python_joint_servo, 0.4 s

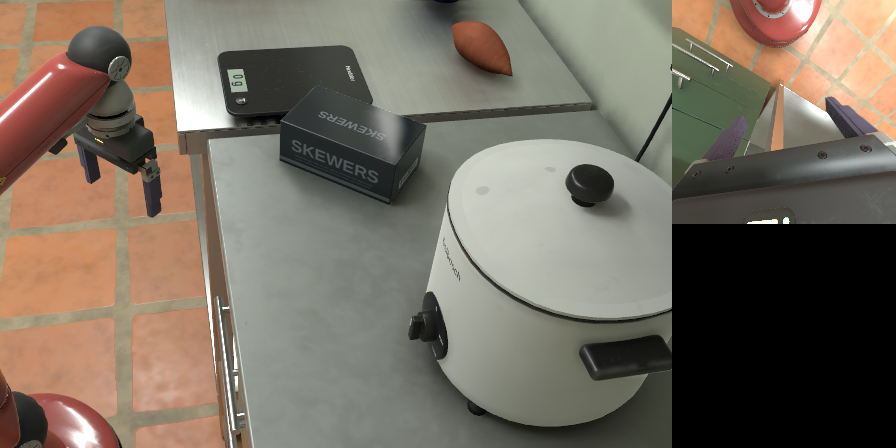R joints 10 -11 5 82 1 109 -5, 338 -18 819, 0 0 -100, 0 100 0, 110. Torso joints 79. Camera -216 -690 1584, 62 35 -70, 55 -84 7
arm.servo_j([0.177, -0.197, 0.081, 1.433, 0.016, 1.906, -0.092])
arm.gripper.move(0.110)
torso.move(0.079)

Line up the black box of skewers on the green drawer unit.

arm.servo_j([0.170, -0.197, 0.075, 1.430, 0.014, 1.908, -0.092])
torso.move(0.123)
